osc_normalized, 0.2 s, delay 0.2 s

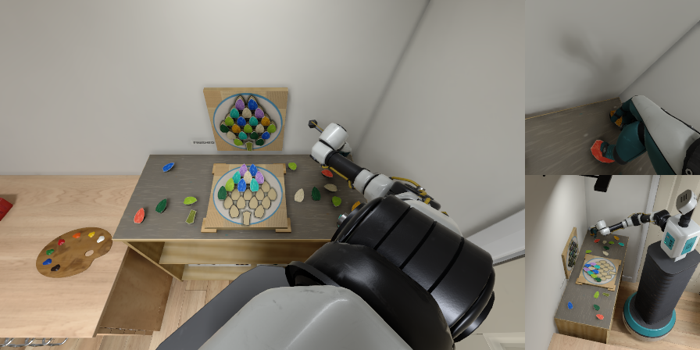R 331 -670 80, 8 3 -100, 1 -100 -3, 26, tips 15 19 124, 15 75 125, 7 44 74, -10 40 66, -21 39 60. Base. Head -40 52. Camera 48 -55 746, 47 -39 -79, -64 -77 0

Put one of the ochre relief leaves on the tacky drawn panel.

[-0.056, -0.149, -0.100, -0.012, -0.048, -0.233, 0.46, 0.000, 0.000, 0.000, 0.000, 0.000, 0.000, 0.000, 0.000, 0.000, 0.000, 0.000, 0.000, 0.000, 0.000, 0.000, 0.000, 0.000, 0.000, 0.000, 0.000]
